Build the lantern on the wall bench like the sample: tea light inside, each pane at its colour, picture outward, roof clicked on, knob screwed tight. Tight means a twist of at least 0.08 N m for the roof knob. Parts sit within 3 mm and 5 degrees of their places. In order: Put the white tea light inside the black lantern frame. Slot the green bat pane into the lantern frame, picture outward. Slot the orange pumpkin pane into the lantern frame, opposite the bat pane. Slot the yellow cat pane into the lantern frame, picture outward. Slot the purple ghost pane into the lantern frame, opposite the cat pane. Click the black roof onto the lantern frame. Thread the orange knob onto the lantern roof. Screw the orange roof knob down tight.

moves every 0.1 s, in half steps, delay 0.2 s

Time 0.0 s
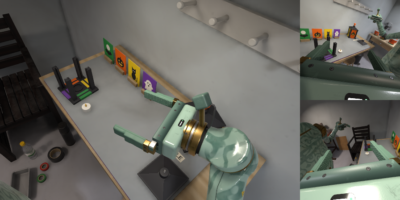C550 R494587315413511549550503587110e529628234 L369606371599512500501495400110e313638310

hold
B502500499
B506501496
B511502492
R501500502 L501500502 B516503489
B521504487
B525505484
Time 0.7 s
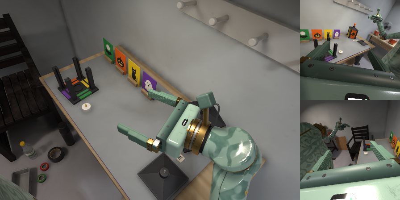C550 R498587317415511551551503586110e531628235 L374606376599511498499495400110e316638316

B528505482
B528505481
B528505481
B528505481
B526505483
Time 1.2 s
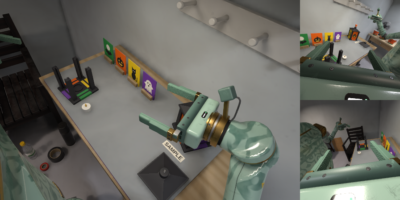C550 R511587323418511557557503582110e537628240 L391606391599512491492495400110e329638335

B523504485
B519503488
B514502491
B508502494
hold
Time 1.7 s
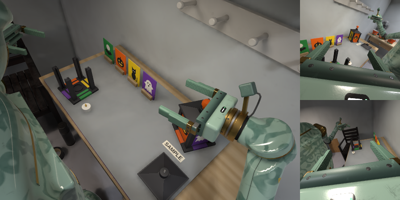C550 R521587328421511561561503579110e543628243 L405606402598512486486495401110e340638349

hold
hold
hold
hold
hold
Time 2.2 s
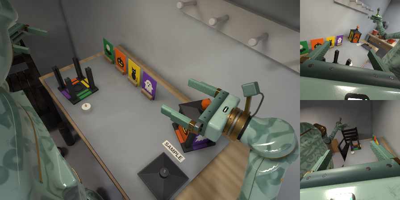C550 R521587328422511561562503578110e543628243 L405606402598512485486495401110e341638350

L502500499
L512502495498504501500
L531504490497512505497
L564506483494524508500
L590510477491534511495
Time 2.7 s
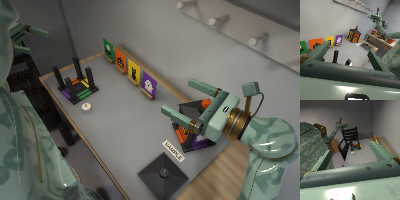C550 R521587328422511561562503578110e543628243 L409606401597513481482494402110e341637352

L601512470489540509500
L598510464489540509500
L596506456493540511500
L592504448496540511495
L590502440497540513500e549462589
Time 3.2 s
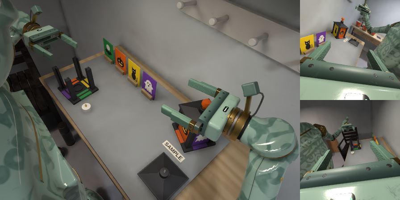C550 R521587328422511561562503578110e543628243 L435609392582518446449482416105e347631374

L585502436499540514497e561460588
L576506431502538514500e571462579
L566510429506536516496e587480566
L559520424514538520500e605498553
L554532418521538525495
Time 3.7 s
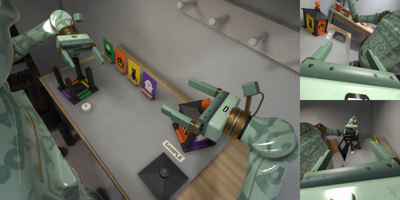C550 R521587328422511561562503578110e543628243 L458611374552528419424473441093e365622397

L539550423532536528500
L521568435543532529495
L498580463553524529500
L478584492560514528496
L460584523563504525500
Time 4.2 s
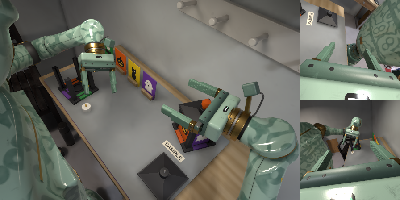C550 R521587328422511561562503579110e543628243 L466630356511569428416468456079e392619406

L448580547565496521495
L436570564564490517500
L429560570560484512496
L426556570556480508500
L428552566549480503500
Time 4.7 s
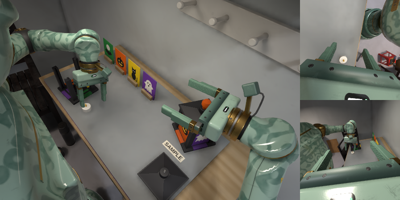C550 R521587328422511561562503579110e543628243 L451648369500597474424483437070e384608409

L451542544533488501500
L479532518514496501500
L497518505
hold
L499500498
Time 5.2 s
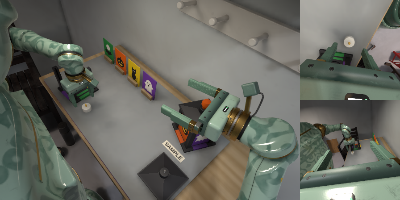C550 R521587328422511561562503578110e543628243 L441659379500600499431500428070e373605407

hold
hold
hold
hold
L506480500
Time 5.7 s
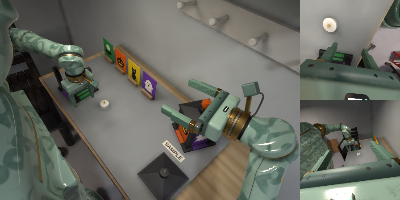C550 R521587328422511561562503578110e543628243 L440659379500600499431500428070e373605407

L517464504
L550476513503498500500
L579496520
L567518517
L535532510
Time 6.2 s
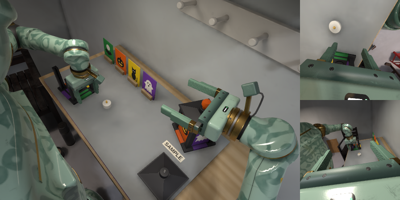C550 R521587328422511561562503578110e543628243 L451654382500600500431500427070e384606409

L511522504
hold
hold
hold
L511476501
L524460506
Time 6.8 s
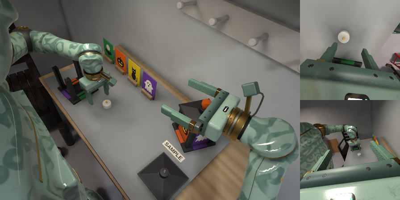C550 R521587328422511561562503578110e543628243 L456659383500600501431500427070e388609409

L531492508
L531532508
L519530505499502498500
L506510500
L499500498500500500500e499508498
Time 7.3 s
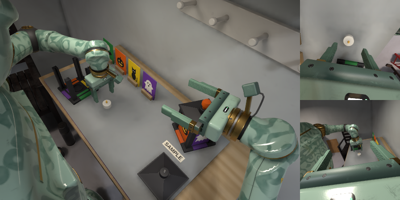C550 R521587328422511561562503578110e543628243 L462659385499600500431500427070e394610410

hold
hold
L498506501
L498518501
L498538501
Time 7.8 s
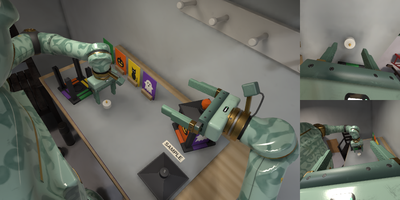C550 R521587328422511561562503578110e543628243 L463659385500600500431500428070e394611409

L500552500
L500544500
L500528500
hold
L499502498
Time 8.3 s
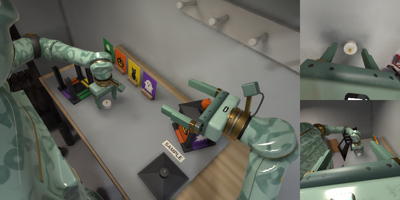C550 R521587328422511561562503578110e543628243 L462671385500600500431500428070e393615407

L500500500502500499462
hold
hold
hold
L499496498
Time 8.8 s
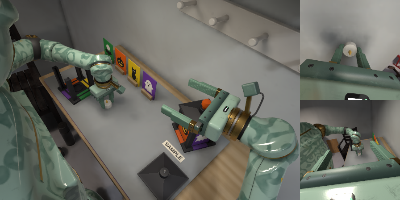C550 R521587328422511561562503578110e543628243 L463671385500600500431500428036e393616407

L497486500
L496470501
L484440509
L469416519
L455412527
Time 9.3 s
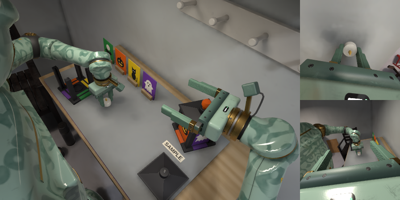C550 R521587328422510561562503579110e543628243 L460661387501600501431501428036e392612409

L448414531
L443416532
L440422535
L433434541
L424452546498500501500
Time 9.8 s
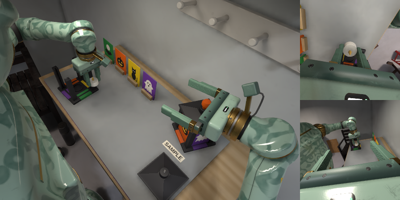C550 R521587328422510561562503579110e543628243 L445639396501600501431501428036e376597410

L415472551
L416490550
L437496537
L463498521
L484500509
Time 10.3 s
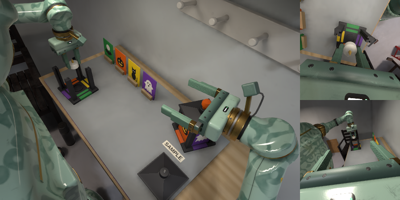C550 R521587328422511561562503579110e543628243 L426634408500600500431500428036e354587400

hold
L500498500
L500498500
L500502500
L502514496
L503530495500498497500
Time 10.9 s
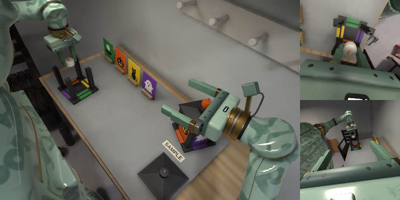C550 R521587328422511561562503578110e543628243 L424634409500600500431500428036e353586399

L503562495
L500594497
L500608500
L500604500
L499574498
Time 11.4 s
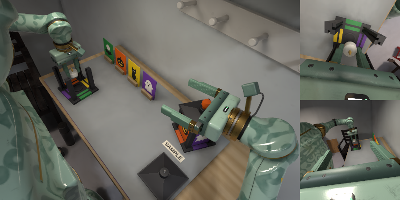C550 R521587328422511561562503578110e543628243 L425654408501600500432500427036e353588399

L499542498
L500516500
L500504500
hold
hold
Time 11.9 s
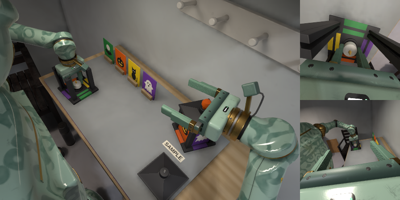C550 R521587328422511561562503578110e543628243 L425665408501600500431501427036e354591400

hold
hold
L499498498
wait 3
L502500499
L500502497
L499506498
L500508500
L500508500
L499506498
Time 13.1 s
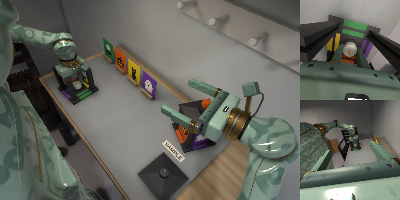C550 R521587328422511561562503578110e543628243 L425666408501600500431501427036e355592400

L499506498
L500508500
hold
L500500500
hold
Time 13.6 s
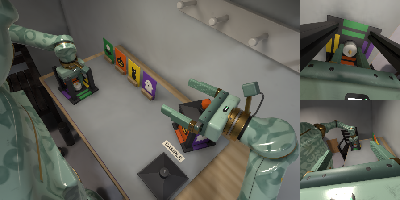C550 R521587328422511561562503578110e543628243 L425668408501600500431501427036e355592400

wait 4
L500500500500500500520
hold
hold
hold
L499496498
L499480498
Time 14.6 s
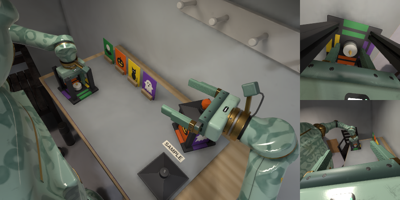C550 R521587328422511561562503578110e543628243 L425668408501600500431501427056e355592400

L500456500
L500426500
L499402498
L503392503500502500500
L507394512500502500496
